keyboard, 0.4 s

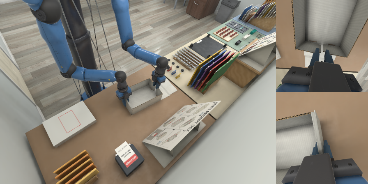R -21 880 530, 17 95 -27, -85 0 -53, 14. L 194 829 662, 1 100 -1, -53 1 85, 21. Base. Camera 914, 6 81 58, 100 -7 0

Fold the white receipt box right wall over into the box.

R> f17 x4 L> z2
